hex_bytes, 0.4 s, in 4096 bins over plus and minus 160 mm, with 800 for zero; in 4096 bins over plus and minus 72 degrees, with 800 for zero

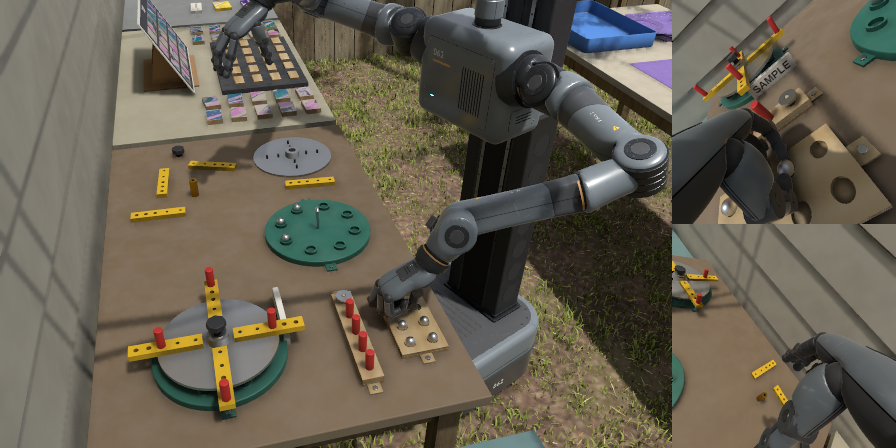R -205 532 1365, 0 100 0, -81 0 -59, 96, tips 17 -13 122, 29 106 123, 6 107 125, -18 107 121. L 116 861 894, 1 100 0, 96 -1 28, 5, tips 17 -30 107, 25 -60 108, 6 -44 72, -13 -40 64. Base. Camera 871, 0 58 81, 100 0 0

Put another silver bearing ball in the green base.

8008008008008008000008008008008008008008008008008008008008377E6744800800800FFF7FC7E87FE7F48197FF8007FE7C87FF7FF7C9800800800
